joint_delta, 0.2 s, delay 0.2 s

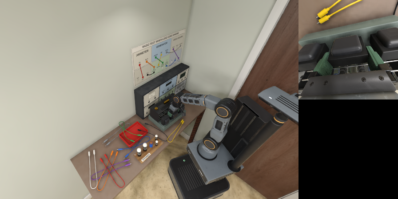R joints 63 -2 119 -1 55 4, 223 -331 116, 6 -13 -99, 92 39 0, 84. Torso joints 365. Base. Camera 687 398 1039, -23 -69 -68, -95 31 1

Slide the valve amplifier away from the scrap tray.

R500491492501516499490 B500500500
